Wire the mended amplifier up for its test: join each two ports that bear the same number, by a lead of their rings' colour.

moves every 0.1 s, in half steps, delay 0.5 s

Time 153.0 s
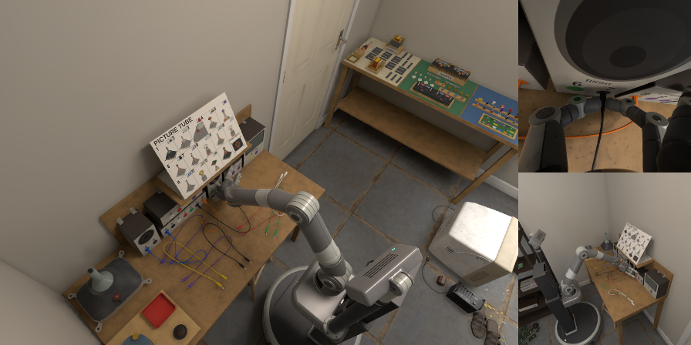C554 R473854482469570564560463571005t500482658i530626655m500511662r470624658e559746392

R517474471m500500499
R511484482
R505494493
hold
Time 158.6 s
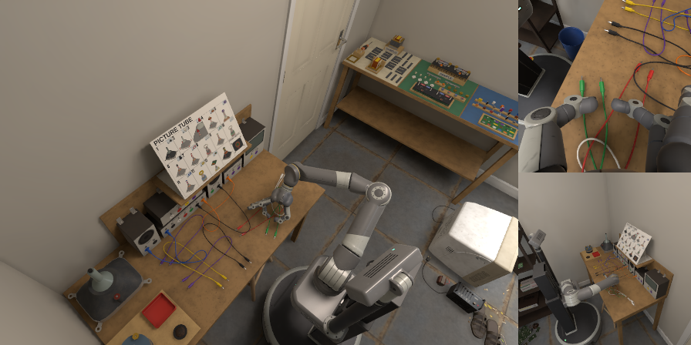C554 R541850433465575445410489542020t500477658i530625657m500521660r470622659e652777428

R495530488500498500500
R495524483
R491514478
R490506477
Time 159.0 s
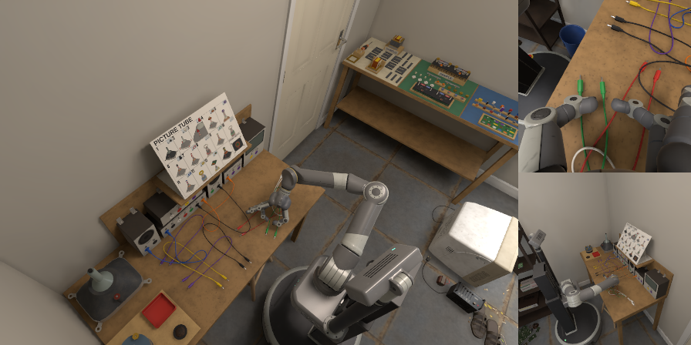C554 R540855431467576444409489540020t500477658i530625657m500521660r470622659e651780431

R495506486
R499508496
R500508500t500499500
Rr500503497
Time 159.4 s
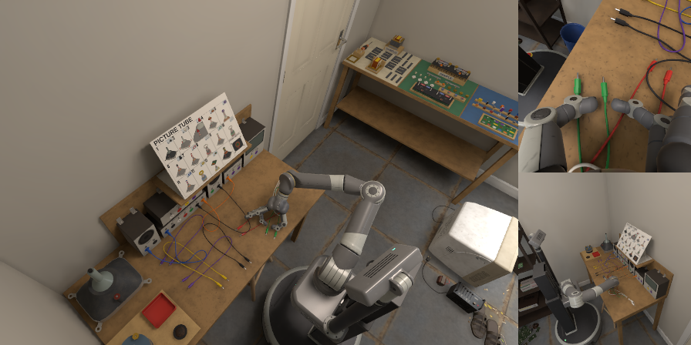C554 R539863428468576443408490538020t500477658i530625657m500521660r470622659e649782433

hold
Rt500498501r500503497
Rt500498502r500503496
hold
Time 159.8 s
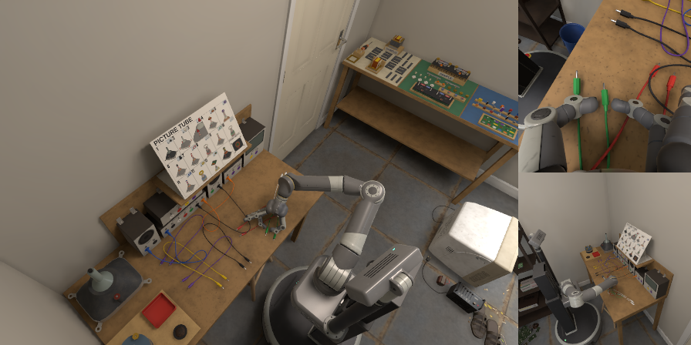C554 R537863425468576443408489538019t500478657i530625657m500521660r470623658e649782434

Rr500503496
Rt500504501m500495500r500502498
hold
Rt500504501m500495500r500501499
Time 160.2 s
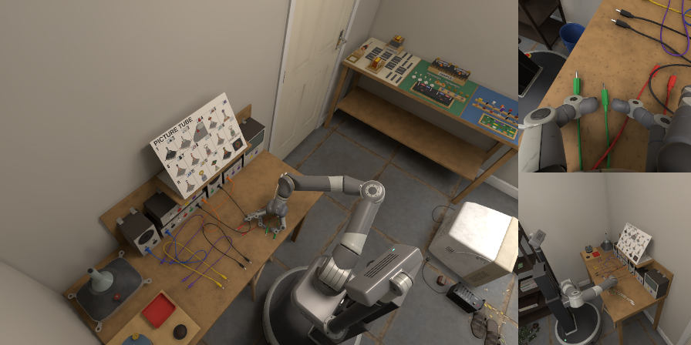C554 R537864425468576443408489538019t500478657i530625657m500521660r470624658e649782434

Rt500504501m500495500r500501499
Rm500495500
Rt500503501m500495500
Rt500504500m500501500
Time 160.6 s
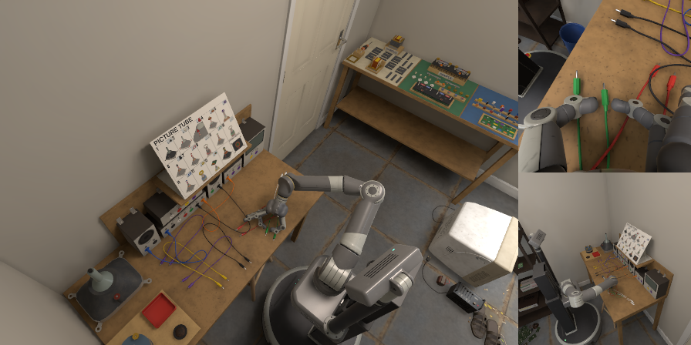C554 R537864425468576443408489538019t500478657i530625657m500520660r470623658e649782434

Rm500502500
Rt500501499i500499501m500495498
Rt500509494i500495504m500480489r500498502
Rt500516489i500493506m500470479r500494505
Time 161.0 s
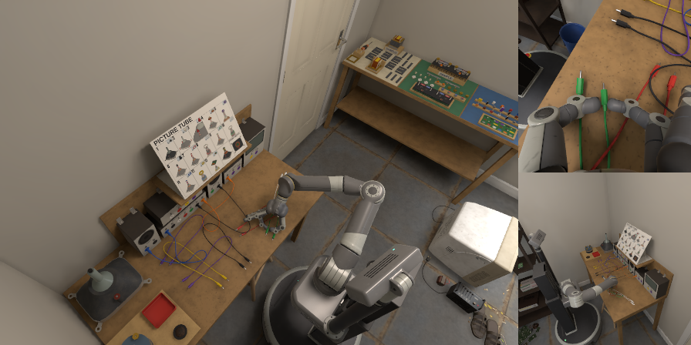C554 R537864425468576443408489538008t500482658i530625657m500514660r470623658e649782433

Rt500521486i500493506m500466473r500491507
Ri500492506m500466473r500491508
Rt500522485i500492506m500465472r500492506
Rt500523484i500492506r500492506
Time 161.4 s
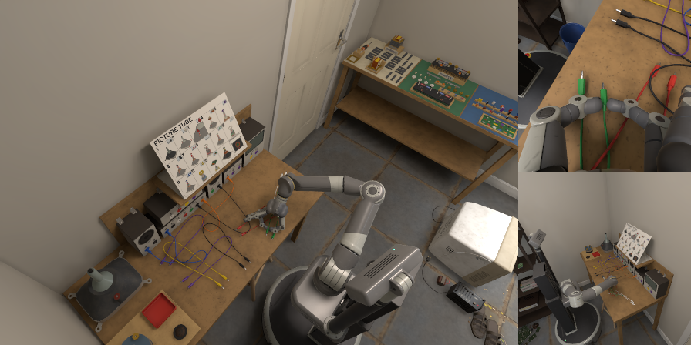C554 R537864425468576443408489538005t500484657i530625657m500513660r470624658e649782433

Ri500492505
Ri500492505m500465471r500492506
Ri500498501r500499501
Ri500518486r500509492
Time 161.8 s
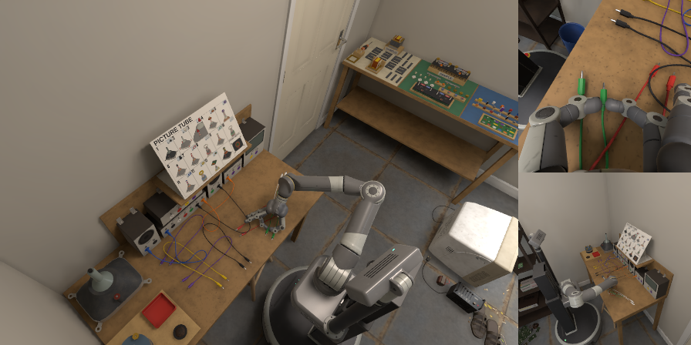C554 R537864425467576444408489538004t500484658i530617664m500511660r470621660e649782433

Rr500513487
Ri500516487m500464471r500513487
Rr500503497
Rr500497503
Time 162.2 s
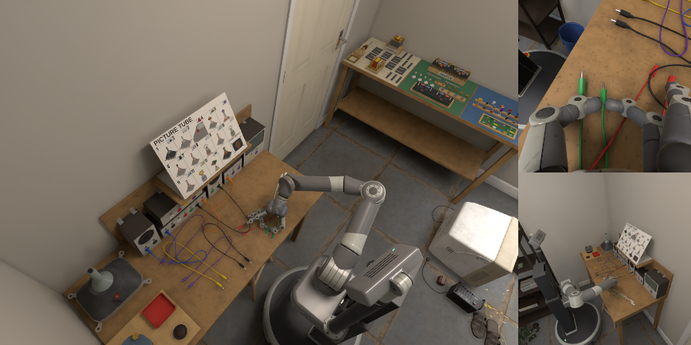C554 R537863425467576444408488538004t500484658i530606671m500511660r470620661e649782433

Rr500494506
hold
hold
hold
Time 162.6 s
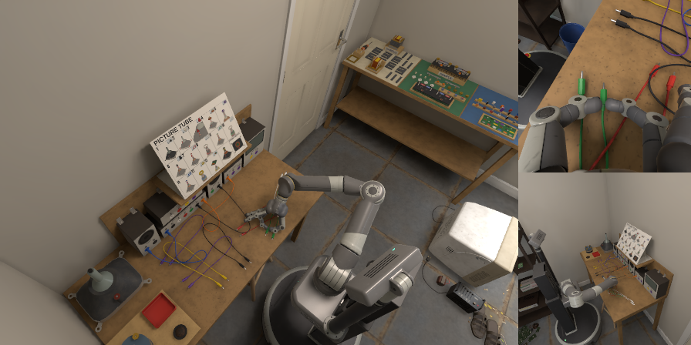C554 R537863425468576443408489538004t500484658i530623658m500511660r470630652e649782433

R500500500
R500492503
R503474506499504501500
R504456510497506503500e515492486
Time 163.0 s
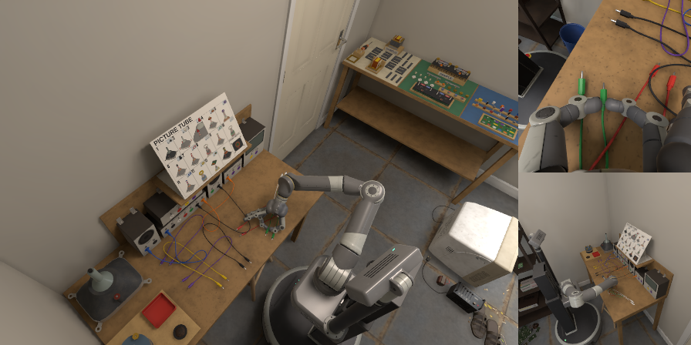C554 R537863425468576443408489538004t500484658i530625656m500511661r470627655e649782434

R504440513494510503500e521492484
R504428516490514504500
R503414519488518508500
R502404520485520511500
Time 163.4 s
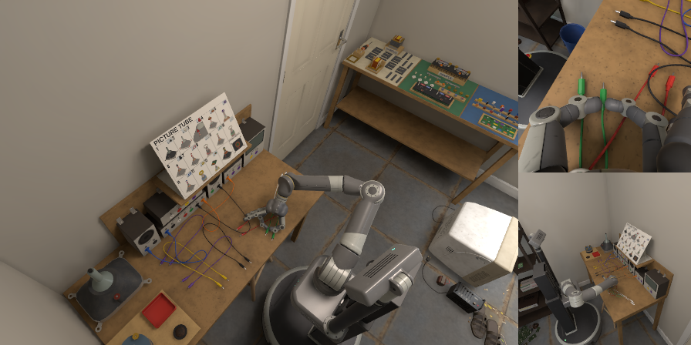C554 R537862425468576443408489538003t500484658i530626656m500510661r470626655e649781433

R502400520483522511500
R502398520482522513500e534504475
R502396520482522516500e535510476
R502396520482522516500e531508477
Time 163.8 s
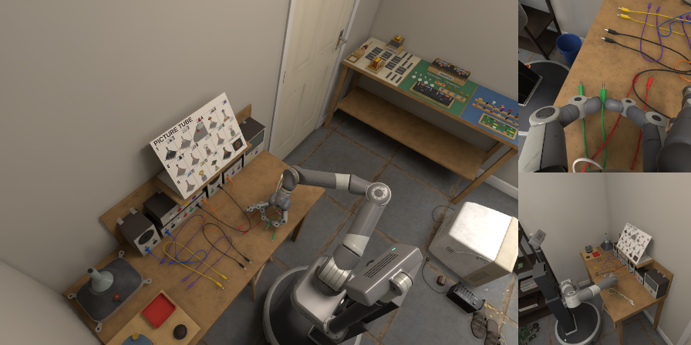C554 R538848428461572443412489547003t500484658i530626656m500510661r470626655e653779429

R502398520481522518500
R501398521482520519500
R501396521484520521500
R501396518485520522500
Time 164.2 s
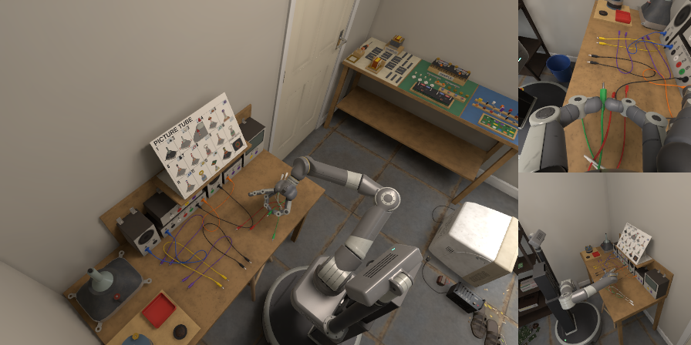C554 R538828432447563443421488560003t500484658i530626656m500510661r470626655e660777423

R502398517485522522500
R501398518486522521500
R501398518488522522500
R501398518489522524500
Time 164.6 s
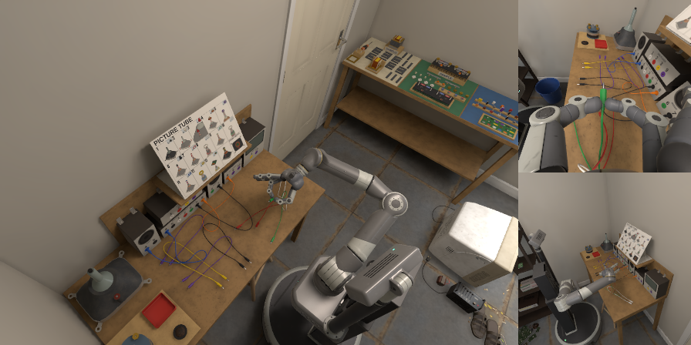C554 R538802438429546446435488575003t500484658i530626656m500510661r470626655e666778417

R501398518490524525500
R499398517490524525500e521508478
R501398516492524524500e522524491
R502398517493526525500e522524491
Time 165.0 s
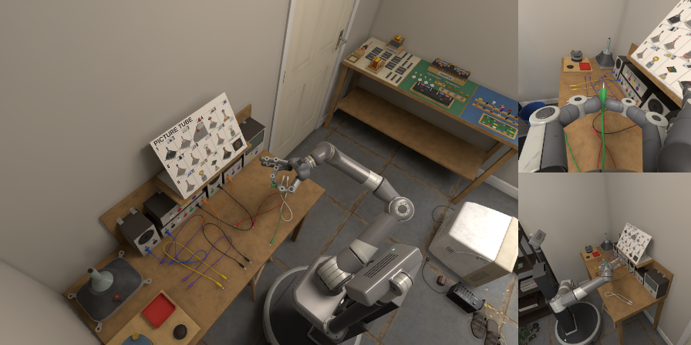C554 R538778442415529455450487586003t500484658i530626656m500510661r470626655e671777412

R501398516496528525500e520524492
R499398514496530525500e514522498
R499400517498532524500e511516498
R499400517499534523500e506504497
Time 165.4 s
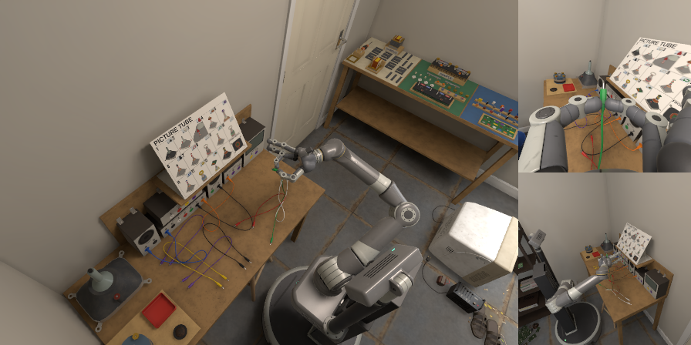C554 R538755446405511470468486594003t500484658i530626656m500510661r470626655e675777406

R499400520501534521500e499492496
R499402525502534520500e490478493
R495406539502528517500
R493412555502522511500
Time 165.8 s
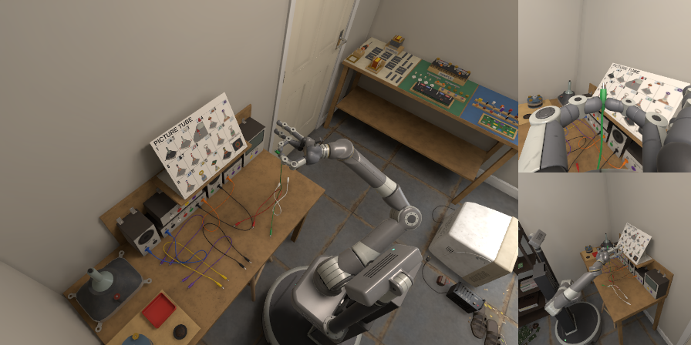C554 R538732450401493490491486599003t500484658i530626656m500510661r470626655e678781405

R491432579501518507500
R490450593500512503500
R490470607501510501500
R490484610501510501500
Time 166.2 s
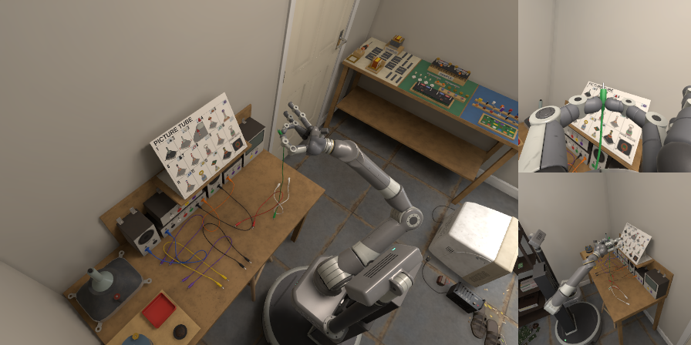C554 R538710455403479514517486597003t500484658i530626656m500510661r470626655e678778404

R488496611500510500500
R488502611500510500500
R490506610500508500500
R491508609499508501500
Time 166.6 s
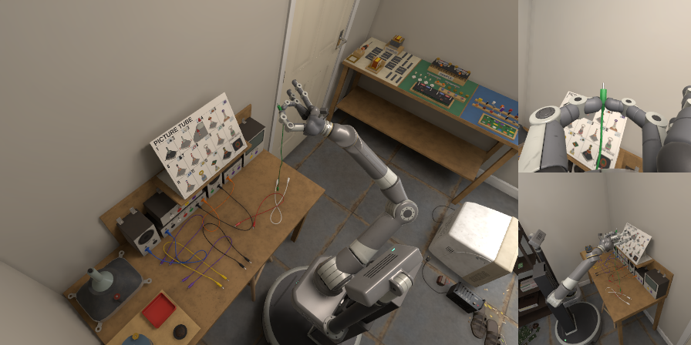C554 R536696474406476524528486595003t500484658i530626656m500510661r470626655e668768406

R490508599499508501500
R489506583500506500500
R493504566500504500500
R495504551500504500500
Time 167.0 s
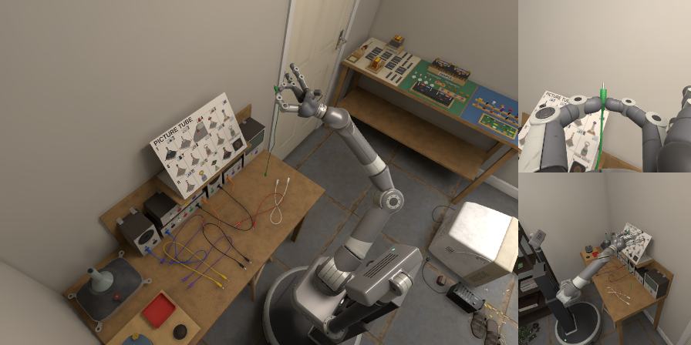C554 R533695498408476530534485593003t500484658i530626656m500510661r470626655e656767418

R496502534
R496500520
R500500508500502500500
hold
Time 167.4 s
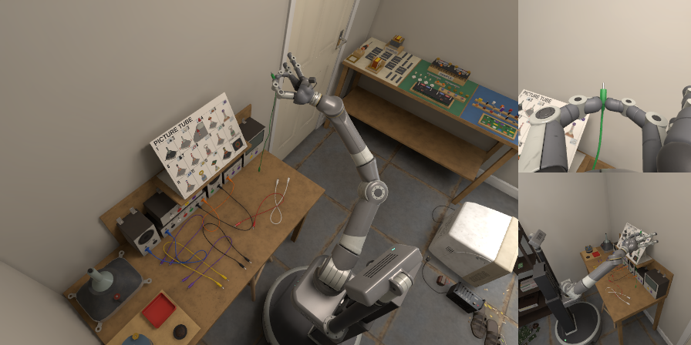C554 R531696517409475533537486592003t500484658i530626656m500510661r470626655e643769428

R501498499500502500500
hold
hold
R500500500
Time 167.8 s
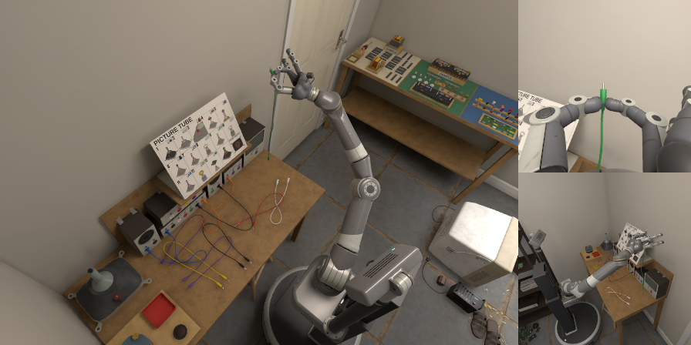C554 R530696525409475534538486591003t500484658i530626656m500510661r470626655e635769432

hold
hold
hold
hold
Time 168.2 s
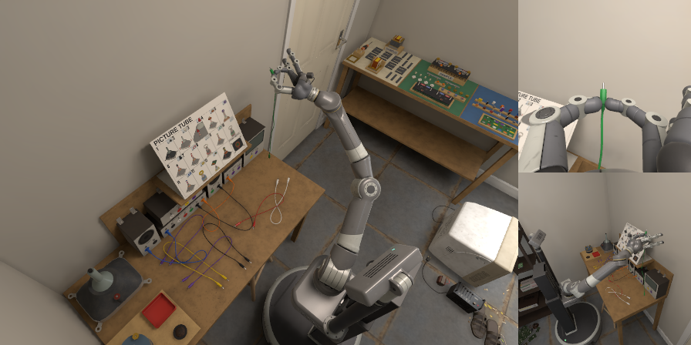C554 R530696525410475535539486591003t500484658i530626656m500510661r470626655e636769432

hold
hold
hold
hold
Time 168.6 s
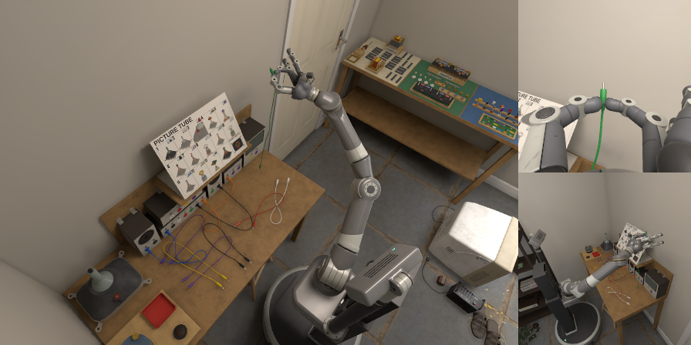C554 R530696525410475535539486591003t500484658i530626656m500510661r470626655e636769432

hold
hold
hold
hold
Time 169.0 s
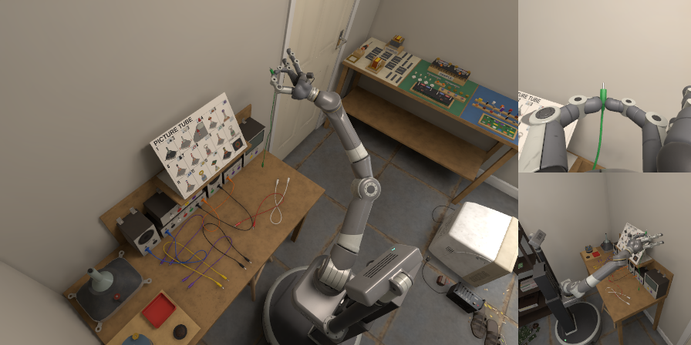C554 R530696525410475535539486591003t500484658i530626656m500510661r470626655e636769432

hold
hold
hold
hold
